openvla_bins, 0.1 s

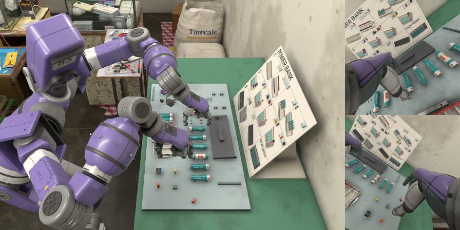R 9 119 973, 1 74 68, 100 0 -1, 51, tips 15 2 124, 15 92 126, 6 44 75, -10 41 66. L 94 31 1231, 0 73 68, -100 0 0, 47, tips 14 -4 125, 15 -89 126, 7 -43 74, -10 -40 66. Base. Camera 911, -1 -73 -68

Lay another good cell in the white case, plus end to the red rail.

128 128 128 128 128 128 136 128 128 128 128 128 128 128 128 128 128 128 128 128 129 128 128 128 128 124 128 128 128 128 128 128 128 128 128 128 128 128 128 128 128
